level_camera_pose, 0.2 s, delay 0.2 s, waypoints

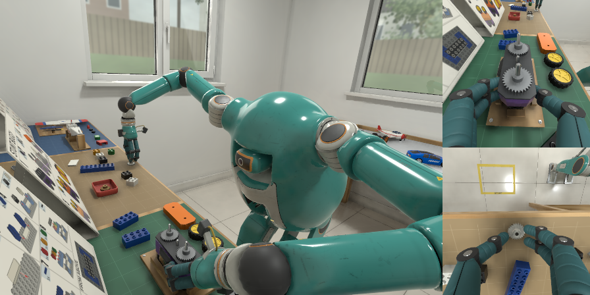R -378 422 1074, 4 100 -4, 66 -6 -75, 24, tips 0 -21 145, 12 20 147, -12 20 147. L -43 399 427, -51 58 64, 78 1 62, 45, tips 0 32 145, 12 -31 146, -12 -30 146. Base. Camera 1255, 2 31 95, 100 -6 0
R405605518504600496566494425024t500500500i500500500m500500500 L489600357449558564578501562045t500500500i500500500m500500500 B500500500

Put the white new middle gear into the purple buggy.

R405609519504600496566494425024 L489601357450558564579500562031t500467488i500525492m500525492
